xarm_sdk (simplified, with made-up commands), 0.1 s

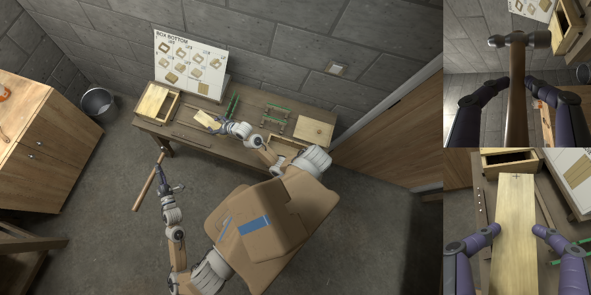R 509 -203 163, 75 12 -65, 15 -99 -1, 42, tips 0 -30 145, 0 28 146. L 499 152 276, 90 -43 0, 0 0 -100, 15, tips 0 16 146, 0 -16 146. Base. Camera 92 139 1385, 23 -22 -95, -71 -70 -1
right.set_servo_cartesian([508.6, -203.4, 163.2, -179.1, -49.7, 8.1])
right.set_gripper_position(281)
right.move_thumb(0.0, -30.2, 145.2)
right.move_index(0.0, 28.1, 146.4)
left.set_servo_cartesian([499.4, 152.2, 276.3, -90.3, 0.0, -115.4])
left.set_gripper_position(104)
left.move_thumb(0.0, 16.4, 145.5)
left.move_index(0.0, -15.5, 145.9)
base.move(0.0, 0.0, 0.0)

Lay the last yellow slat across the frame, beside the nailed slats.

right.set_servo_cartesian([508.8, -204.4, 163.2, -179.1, -49.7, 8.2])
right.set_gripper_position(182)
right.move_thumb(0.0, -3.1, 135.7)
right.move_index(0.0, -10.4, 128.5)
left.set_servo_cartesian([499.2, 150.8, 277.4, -90.0, -0.2, -115.4])
left.set_gripper_position(5)
left.move_thumb(0.0, -9.0, 133.2)
left.move_index(0.0, 24.1, 120.0)
base.move(3.6, 8.0, -0.7)
